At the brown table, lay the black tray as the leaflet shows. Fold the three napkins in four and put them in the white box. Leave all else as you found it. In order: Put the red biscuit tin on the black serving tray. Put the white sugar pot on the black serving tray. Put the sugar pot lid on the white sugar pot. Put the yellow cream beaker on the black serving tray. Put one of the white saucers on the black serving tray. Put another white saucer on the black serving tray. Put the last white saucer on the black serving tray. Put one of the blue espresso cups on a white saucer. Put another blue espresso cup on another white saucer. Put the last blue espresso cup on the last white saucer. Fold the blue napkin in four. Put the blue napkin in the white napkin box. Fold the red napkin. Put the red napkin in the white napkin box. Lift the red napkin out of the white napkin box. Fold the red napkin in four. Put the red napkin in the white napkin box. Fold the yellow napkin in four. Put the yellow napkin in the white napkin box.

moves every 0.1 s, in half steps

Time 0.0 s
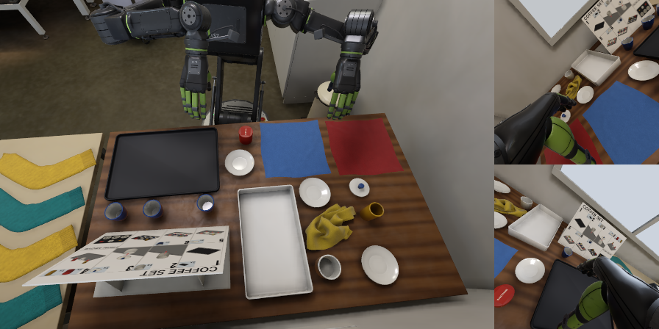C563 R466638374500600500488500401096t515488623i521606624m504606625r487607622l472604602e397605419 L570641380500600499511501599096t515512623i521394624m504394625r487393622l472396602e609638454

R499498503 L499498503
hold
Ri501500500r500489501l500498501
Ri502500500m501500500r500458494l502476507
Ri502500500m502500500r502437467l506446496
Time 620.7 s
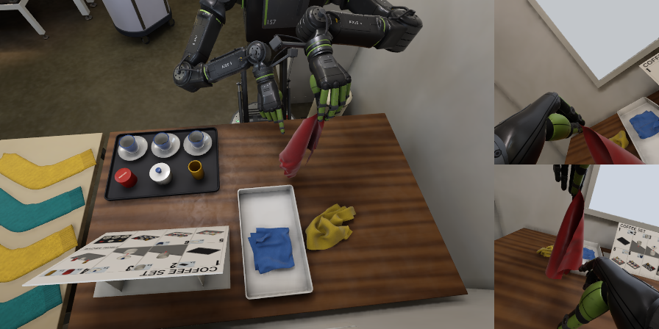C563 R530657373541589482493483402072t515488623i515605624m506544575r490540566l479539560e445652418 L548611341512583446482556581000t513456625i522449626m505449627r487453622l473451610e609601410

hold
hold
hold
hold
hold
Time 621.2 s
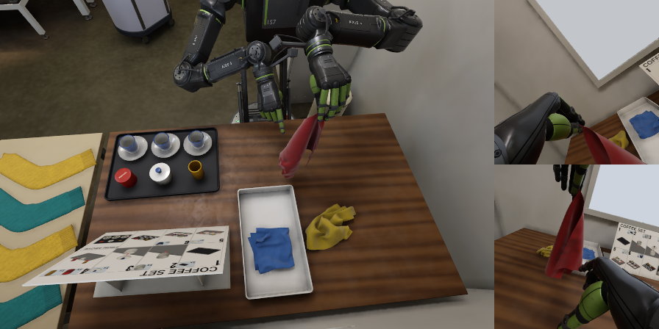C563 R530657373541589482493483402072t515488623i515605624m506544575r490540566l479539560e445652418 L548611341512583446482556581000t513456625i522449626m505449627r487453622l473451610e609601410

hold
hold
R503498501499500503500t500501500i500499500
R503498503498498505500
R506498504497494510500t500508502i500493502m500500499r500500499l500500499
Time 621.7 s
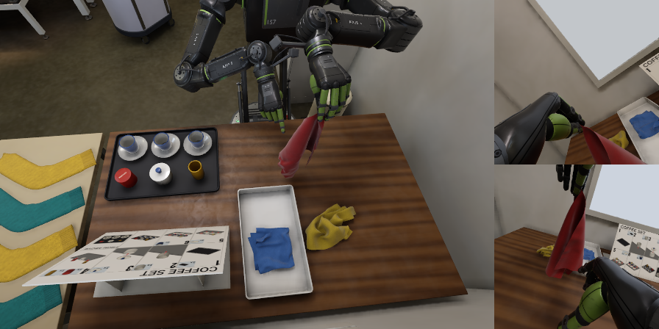C563 R531657373539590481494482402068t515489623i515601625m506544574r490540566l479539560e445652417 L548611341512583446482556581000t513456625i522449626m505449627r487453622l473451610e609601410

R508496503499492513500t500505501i500499500m500500499l500499500
R510496505498492518500t500508502i500497501l500500499
R510498505496490523500t500504500i500501499m500500501l500500501e518476476
R513498506495488526500i500501499
R513496506495488526500t500502499
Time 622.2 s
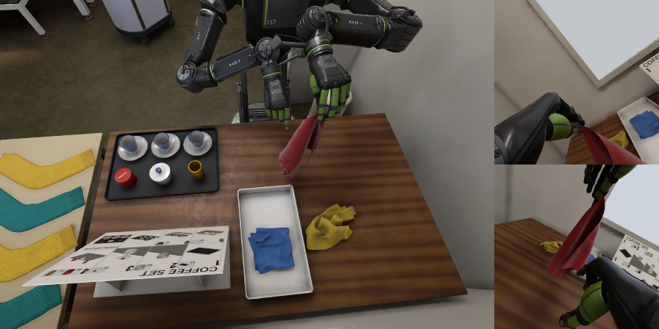C563 R533657374522596481508479402056t515498625i515593627m506544575r490540566l479539560e450647412 L548611341512583446482556581000t513456625i522449626m505449627r487453622l473451610e609601410

R513496506493490526500t500503500
R513498506492490524500t500505500i500498498
R514498507492488524500t500505500i500498498
R511498506491490525500t500505500i500509498
R511498506490490523500t500505500
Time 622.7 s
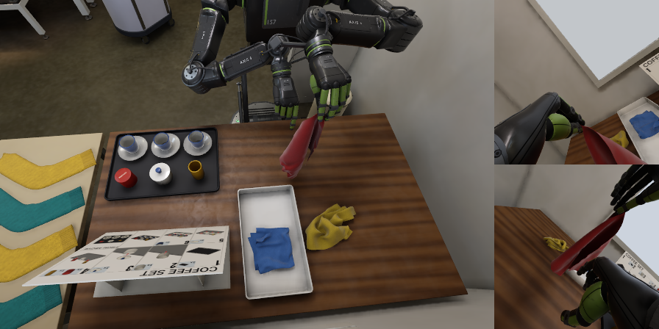C563 R535657374501597475523476406051t515505624i515598626m506544575r490540566l479539560e457642406 L548611341512583446482556581000t513456625i522449626m505449627r487453622l473451610e609601410

R514498507490490523500t500505500
R514498507490490523500t500504500
R513498506490490523500t500504500
R513500501489490521500t500504500
R515500500489490521500
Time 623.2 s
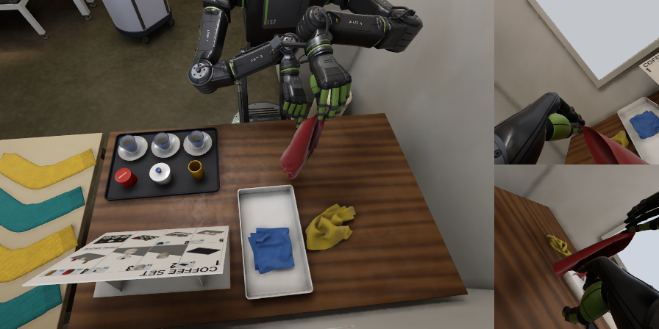C563 R538657375483592465538473411046t515511624i515601625m506544575r490540566l479539560e464638403 L548611341512583446482556581000t513456625i522449626m505449627r487453622l473451610e609601410

R516500498489492521500t500503500e525478486
R516502496489492521500t500503500
R517502493489492521500
R519502493489492521500t500498500
R519502493488490520500t500502500i500496501m500500499l500500499
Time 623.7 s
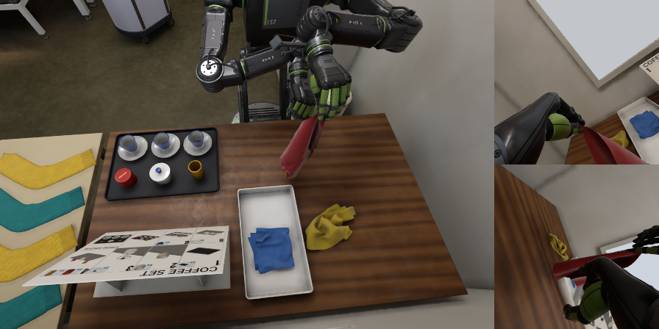C563 R542658372468582454550473418044t515513624i515601625m506544575r490540566l479539560e471633400 L548611341512583446482556581000t513456625i522449626m505449627r487453622l473451610e609601410

R517502493488490520500i500497500
R517502493488492520500t500509500i500491500
R517504493488492518500t500509500r500500501
R516504492486492519500i500495498
R516502492486492519500t500501500i500493499
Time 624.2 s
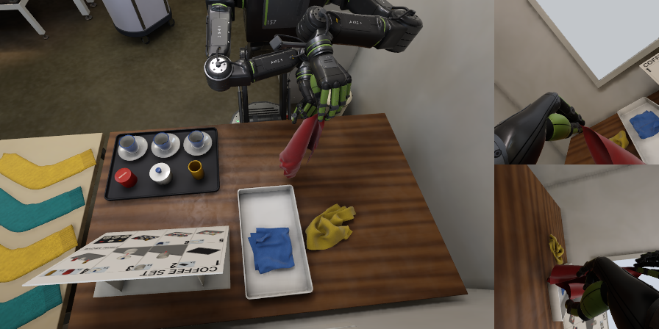C563 R547659369458569441561474425029t515523625i515589625m506544574r490540566l478539559e477630399 L548611341512583446482556581000t513456625i522449626m505449627r487453622l473451610e609601410

R515504494486492519500t500501500i500490500
R515504494486490519500t500501500i500488500
R516502492485490517500t500503500i500488500
R515502494486492514500t500503500i500488500
R511504496487494511500t500503500i500490500
